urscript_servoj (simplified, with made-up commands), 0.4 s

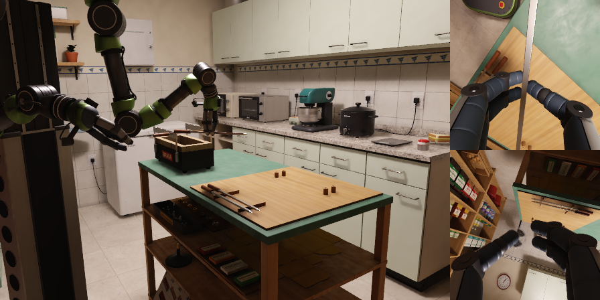R joints -11 -29 141 1 -35 -133, 439 -82 288, 53 60 -60, -84 41 -34, 15, tips 0 -17 145, 12 16 146, -12 16 147. L joints 38 2 126 -29 -106 -135, 346 478 229, 2 -11 -99, -12 99 -11, 1, tips 0 9 143, 12 -9 146, -12 -9 146. Torso joints 792. Base. Camera 1097 -708 440, -49 85 -20, 87 50 -2
right: servoj([-0.1879, -0.5097, 2.4554, 0.0190, -0.6162, -2.3200])
right: rq_move(224)
right: set_thumb([0.000, -0.017, 0.145])
right: set_index([0.012, 0.016, 0.146])
right: set_middle([-0.012, 0.016, 0.147])
left: servoj([0.6677, 0.0275, 2.2023, -0.5106, -1.8572, -2.3524])
left: rq_move(254)
left: set_thumb([0.000, 0.009, 0.143])
left: set_index([0.012, -0.009, 0.146])
left: set_middle([-0.012, -0.009, 0.146])
set_torso([0.792])
set_base([0.000, 0.000, 0.0000])

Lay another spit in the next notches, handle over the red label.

right: servoj([-0.1883, -0.5100, 2.4556, 0.0174, -0.6164, -2.3186])
right: rq_move(223)
right: set_index([0.012, 0.015, 0.146])
left: servoj([0.9993, 0.0083, 2.2208, -0.5118, -1.8511, -2.3716])
left: rq_move(255)
left: set_thumb([0.000, -0.013, 0.131])
left: set_index([0.012, 0.012, 0.135])
left: set_middle([-0.012, 0.010, 0.136])
set_base([0.000, 0.000, -0.0001])
